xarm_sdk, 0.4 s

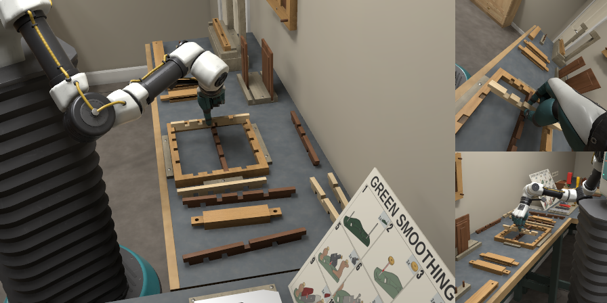R 402 -298 70, 3 0 -100, 51 86 2, 1, tips 15 36 124, 16 57 126, 7 45 63, -10 43 56, -22 42 51. Base. Camera -313 -1354 797, 49 67 -55, 78 -62 -5
arm.set_servo_cartesian([402.3, -297.6, 69.5, 178.8, 1.5, 149.0])
arm.set_gripper_position(5)
arm.move_thumb(15.2, 35.6, 124.1)
arm.move_index(15.8, 57.4, 125.7)
arm.move_middle(6.9, 44.9, 62.7)
arm.move_ring(-9.9, 43.3, 55.7)
arm.move_little(-21.8, 41.7, 51.0)
base.move(0.0, 0.0, 0.0)

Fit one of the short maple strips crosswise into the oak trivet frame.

arm.set_servo_cartesian([400.7, -299.5, 69.6, 178.7, 1.5, 149.0])
arm.set_gripper_position(2)
arm.move_thumb(16.1, 47.6, 120.2)
arm.move_index(17.9, 45.1, 121.1)
arm.move_middle(6.8, 44.9, 62.5)
arm.move_ring(-10.1, 42.7, 55.9)
arm.move_little(-21.4, 41.7, 51.0)
base.move(7.8, 20.8, 0.9)
